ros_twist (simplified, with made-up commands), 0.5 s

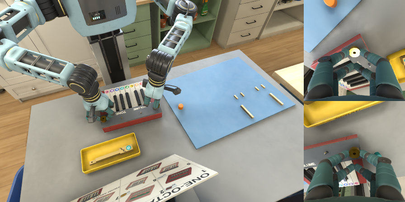R 485 -179 68, -10 4 -99, -39 -92 0, 18, tips 19 -17 130, 19 18 130, -19 6 127, -19 -6 127. L 530 17 70, -11 -12 -99, 74 -67 0, 18, tips 19 17 131, 19 -17 130, -19 -6 127, -19 5 126. Base. Camera 922 -153 630, -57 24 -79, 45 89 -5

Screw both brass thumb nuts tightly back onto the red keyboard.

right_twist: {linear: {x: 0.035, y: 0.015, z: 0.000}, angular: {x: 0.00, y: 0.00, z: -2.18}}
right_gripper: {position: 0.003}
right_thumb: {thumb_x: 0.000, thumb_y: 0.000, thumb_z: 0.000}
right_index: {index_x: 0.000, index_y: 0.000, index_z: 0.000}
right_middle: {middle_x: 0.000, middle_y: 0.000, middle_z: 0.000}
right_ring: {ring_x: 0.000, ring_y: 0.000, ring_z: 0.000}
left_twist: {linear: {x: -0.001, y: 0.037, z: 0.000}, angular: {x: 0.00, y: 0.00, z: -2.20}}
left_gripper: {position: 0.003}
left_thumb: {thumb_x: 0.000, thumb_y: 0.000, thumb_z: 0.000}
left_index: {index_x: 0.000, index_y: 0.000, index_z: 0.000}
left_middle: {middle_x: 0.000, middle_y: 0.000, middle_z: 0.000}
left_ring: {ring_x: 0.000, ring_y: 0.000, ring_z: 0.000}
cmd_vel: {linear: {x: 0.000, y: 0.000}, angular: {z: 0.000}}
